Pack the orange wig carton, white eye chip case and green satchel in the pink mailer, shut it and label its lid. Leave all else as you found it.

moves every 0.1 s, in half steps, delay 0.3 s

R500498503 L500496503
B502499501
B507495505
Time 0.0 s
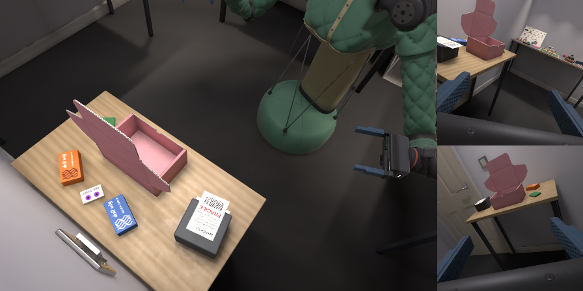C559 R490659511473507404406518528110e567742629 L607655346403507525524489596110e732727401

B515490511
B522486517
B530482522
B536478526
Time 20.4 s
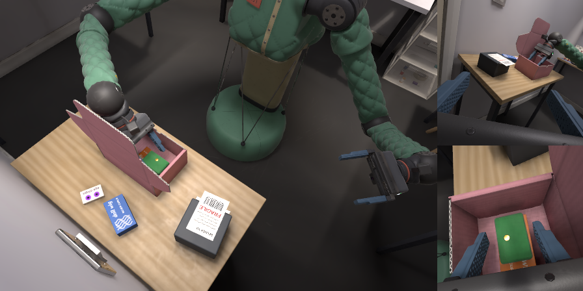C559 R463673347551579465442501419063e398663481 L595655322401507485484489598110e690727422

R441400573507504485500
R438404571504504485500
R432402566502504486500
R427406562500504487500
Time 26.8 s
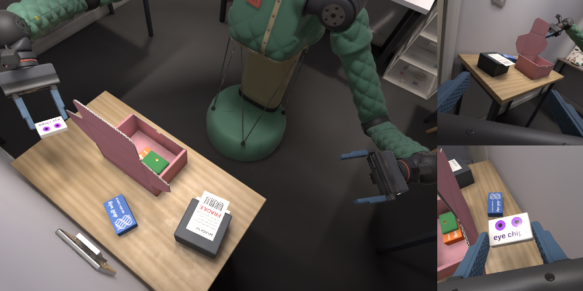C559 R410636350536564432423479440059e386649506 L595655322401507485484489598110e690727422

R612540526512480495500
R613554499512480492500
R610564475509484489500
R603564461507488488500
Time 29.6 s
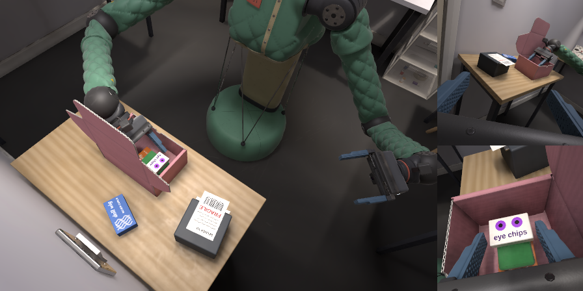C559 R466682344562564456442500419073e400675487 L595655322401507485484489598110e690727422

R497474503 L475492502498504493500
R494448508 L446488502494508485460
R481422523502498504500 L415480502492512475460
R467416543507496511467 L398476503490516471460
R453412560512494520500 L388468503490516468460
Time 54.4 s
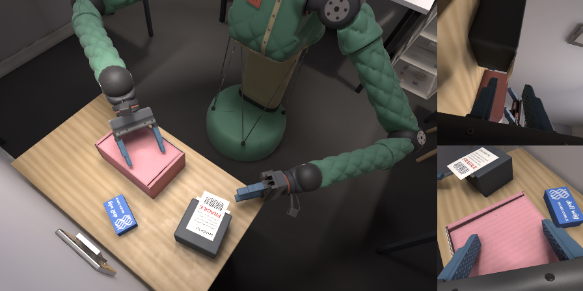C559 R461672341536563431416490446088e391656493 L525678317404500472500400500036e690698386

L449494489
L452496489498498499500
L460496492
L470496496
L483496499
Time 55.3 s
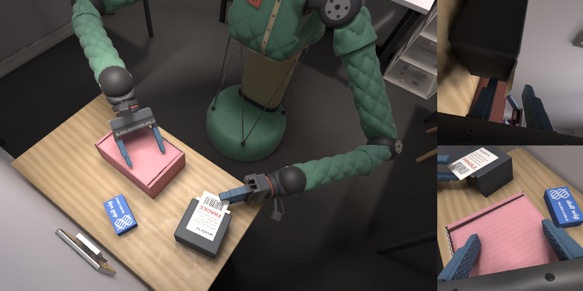C559 R461672341537563431416490446088e391656493 L513677313404500471500400500036e674709383

L499496504
hold
R500494503500500500460 L500494506
R497476503500500500460 L503488513
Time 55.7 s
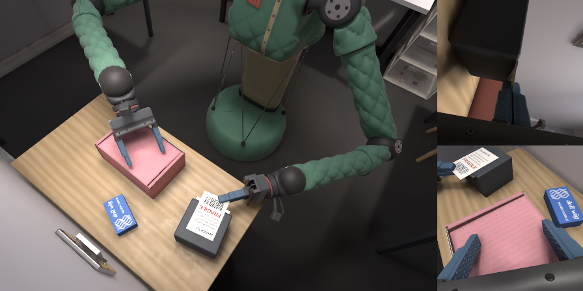C559 R461672341537563431416490446088e391656493 L513677313404500471500400500000e675709383

R489456507500500500460 L506478521e501500498
R469456516501500498460 L511468527
R445468525503500497460 L512462529
R430478527504500495460e487490531 L511458533
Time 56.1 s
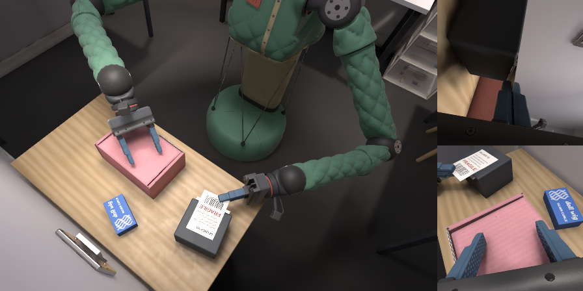C559 R461668341537563431416490446050e391654493 L513676315404500471500400500000e675710384

R429484529505500494468 L508452538
R429484529505500494500 L490442552500506500500
R429486529505500494500 L468434567500510500500e459508481
R436486527504498495500 L437436575500512500500e426518470
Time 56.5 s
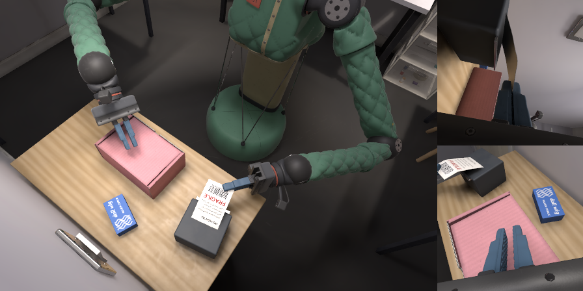C559 R448663346539563433416494446000e388651500 L516668321404500471500400500000e676711386

R448490522504498495500 L413446576500512500500e398530469
R467492514 L396456572499512502500e378534468
L391466568499512502500e374530473
L391478565500512500500e375528478
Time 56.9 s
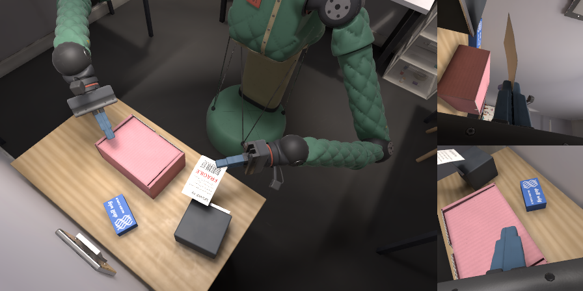C559 R435661351542564435416499445000e385651507 L504656334402500478500400500000e663715382

L389486564500512500500e375522484
L389500561500512500500e386518490
L396514556500514500500e400514497
L420526545500512500500e432510500
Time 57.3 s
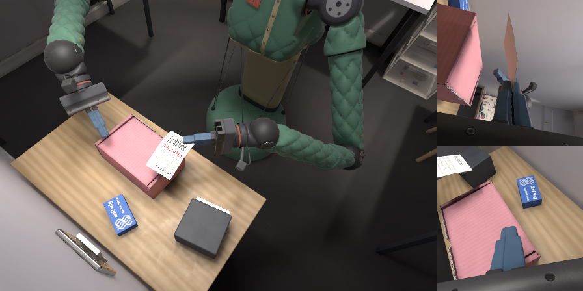C559 R434661351542564436416500445000e385650508 L479652349401500487500400500000e638721377

L452530530500508500500e466504500
L479522516500504500500e488500498
Le494498498
L502498501
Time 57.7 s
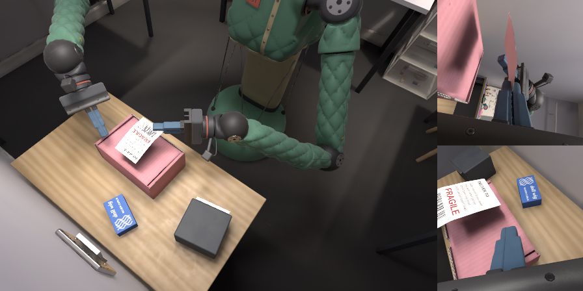C559 R434661351542564436416500445000e385650508 L464656356400500494500400500000e624724378

hold
hold
hold
R504496501 L506498500
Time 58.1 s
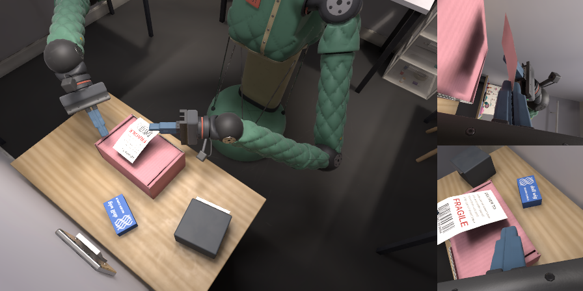C559 R434661352542564436416500445000e385650508 L463658357400500494500400500000e623724378

R506496500 L507498498
hold
hold
R503496500
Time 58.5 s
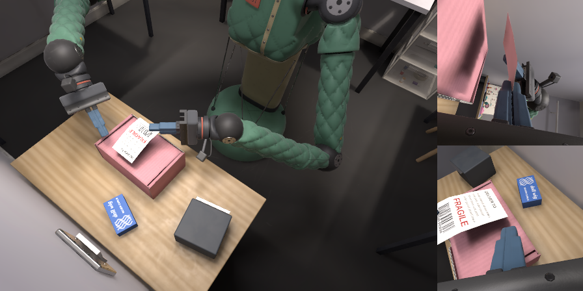C559 R434661351542564436416500445000e385650508 L464658357400500494500400500000e624724378

hold
L502502501500502500500
L503518503
L503534503
L503540503
R507498498 L502536501
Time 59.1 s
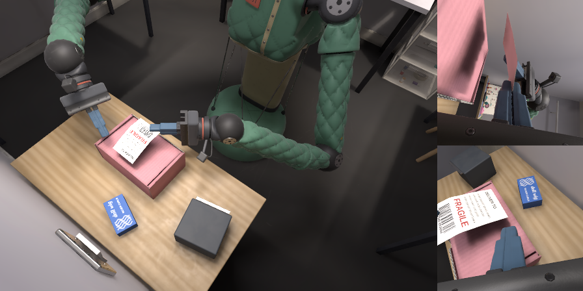C559 R434661351542564436416500445000e385650507 L464658357400500495500400500000e625724378

R520500488 L503530500
R535502477500502500500 L503522500
R543502471 L503508500
R544504469 L502502501
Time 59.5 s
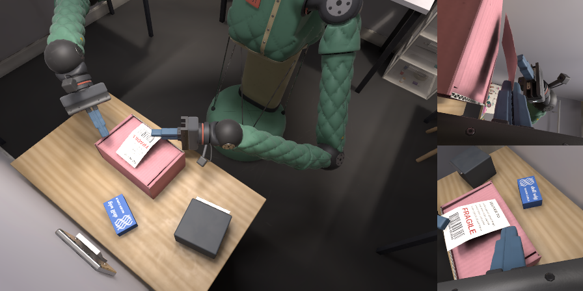C559 R435661350542564436416500445000e386651506 L464667357400500495500400500000e628726381

R544504469
R542508472
R538516477
R527526483
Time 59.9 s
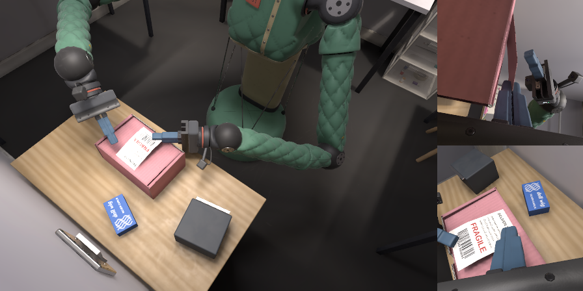C559 R443662345541564435416500446000e388651499 L464669357400500495500400500000e628727381

R515532492
R504530498
R502526501e505512494
R503522503
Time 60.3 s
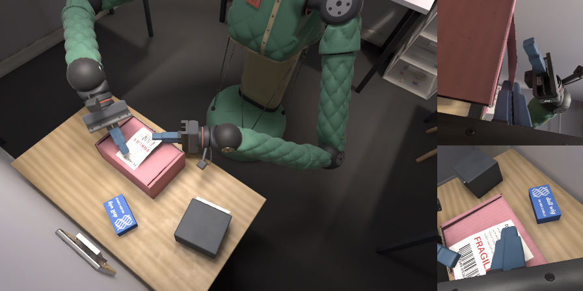C559 R449666340541564435416500446000e390654494 L464669357400500495500400500000e628727381

hold
L502496501
L500490500
L500484500500502500512e497486485
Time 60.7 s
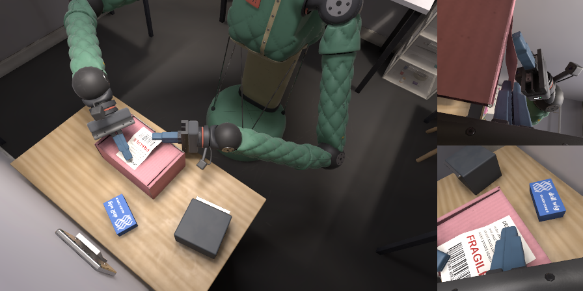C559 R449672340541564435416500446000e390655495 L464669357400500495500400500000e628726381

R502500501 Le499488486
hold
hold
hold
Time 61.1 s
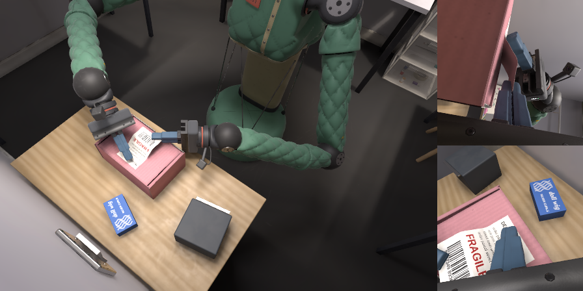C559 R449672340541564435416500446000e390655495 L463667356400500496500400500003e628725380

hold
hold
hold
L500496503
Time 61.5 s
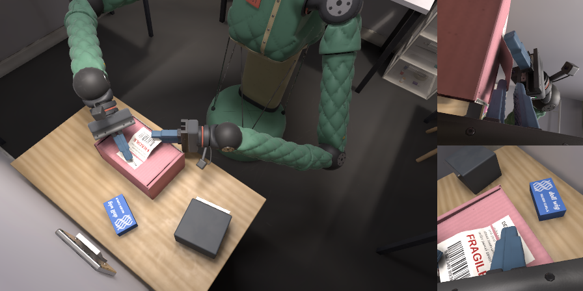C559 R449672340541564435416500446000e390655495 L464667356400500496500400500012e628725380

L499496504
hold
hold
hold
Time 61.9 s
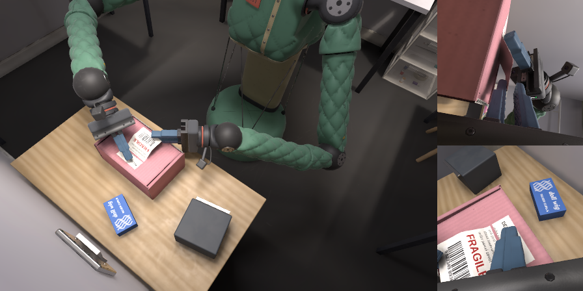C559 R449672340541564435416500446000e390655495 L464667356400500496500400500012e628725380

hold
L512498502
L523498501
L531496503
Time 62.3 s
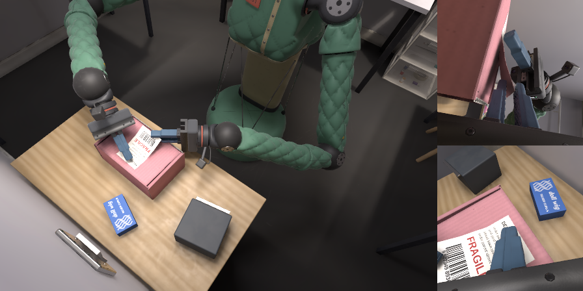C559 R449672340541564435416500446000e390655495 L463667357400500496500400500012e628725380

L534494503e534490497
L549492504e549484494
L563488506494500498500e567472488
L576482509478506492500e589438465
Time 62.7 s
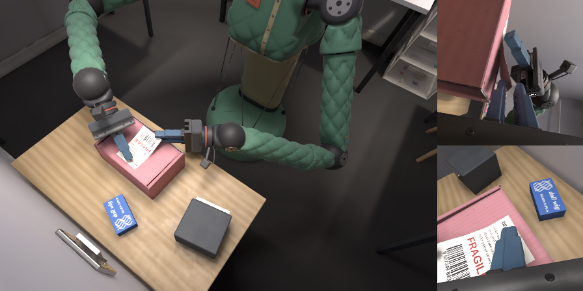C559 R449672340541564435416500446000e390655495 L468667357400500496500400500012e633725380

R502498501 L582476511460512485540e606400442
R502488501 L579474509450514479540e605376434
R502478504 L574472505444516477540e591372438
R511474517 L564468501442518475540e569378446
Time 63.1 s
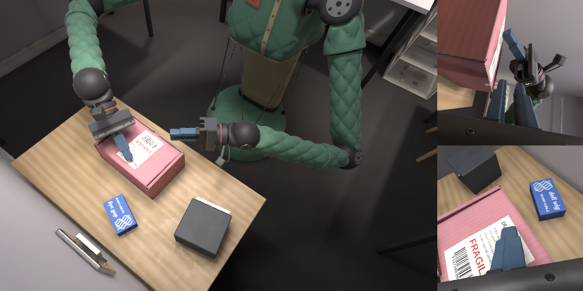C559 R449672340541564435416500446000e390655495 L481665358400503498496401510012e651714375

R523484532 L555466497442518475526e551392454
R529496540 L543464492445518475500
R526508540 L536464486445518475500
R517518527 L532462480444518477500
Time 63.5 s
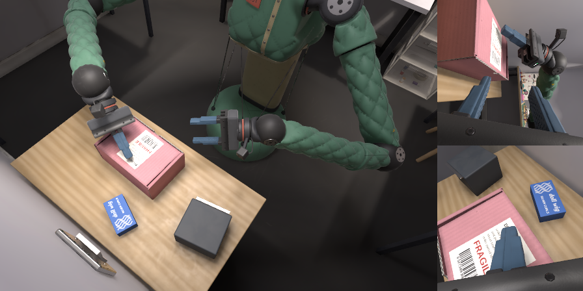C559 R452669343541564435416500446000e389653496 L496659358403523505483416552070e668689364

R507520511 L531462476444516477500
R500512503 L533462470446516478500
L534462469446516478500
R500488503 L541464467446516478500
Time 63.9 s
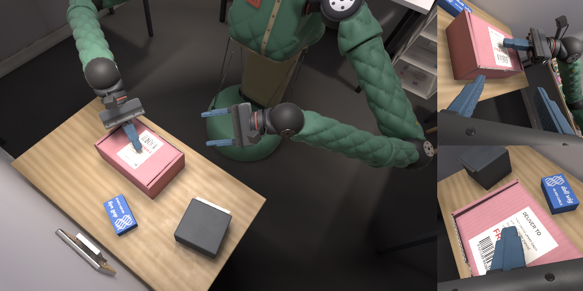C559 R456671348541564435416500446000e389655500 L503653354408539504479442579070e672673358

R502478504 L547468469446514478500
R511474517 L545474475457510482500
R523484532 L537480484469506487500
R528498542 L521490494484504494500
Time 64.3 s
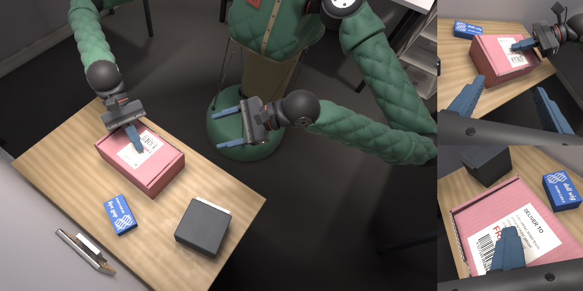C559 R456671348541564435416500446000e388655500 L512645346416554495484485598070e675662356

R526510540
R518518525
R508520512
R500512503
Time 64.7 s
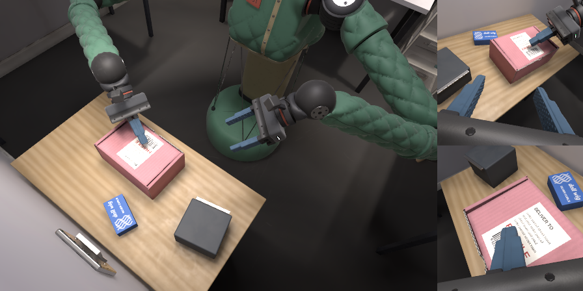C559 R460669354541564435416500446000e387655504 L517643344419558489487500599070e678658357

hold
hold
R500500503
hold
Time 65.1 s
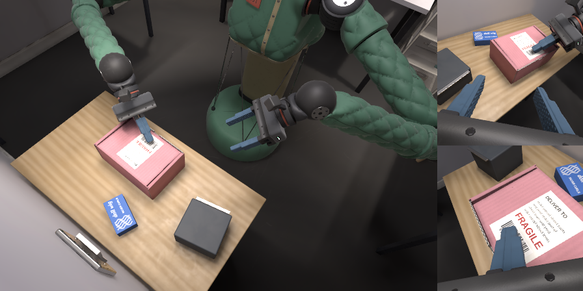C559 R462673356541564435416500446000e387656505 L517643344419557489487500599070e678658357

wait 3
L497496503
hold
hold
L500496503
hold
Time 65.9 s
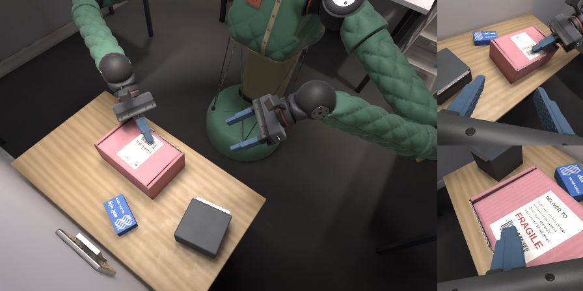C559 R462673356541564435416500446000e387656505 L517643344419558490487500599070e678658356

R500496503
R500476503
R496450507500504500540e498474490
R484426528498512499540
R471416554496520499540
R456424581496524499540
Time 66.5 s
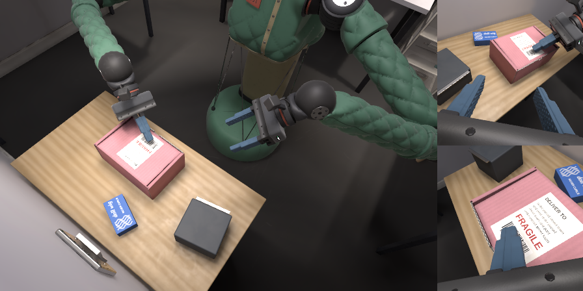C559 R461667356540564435415500448000e387654505 L517643344419558490487500599070e678658356

R449440593496524499540
R445456600497522497540
R445466603497520497540e485478615
R444472604496520499540
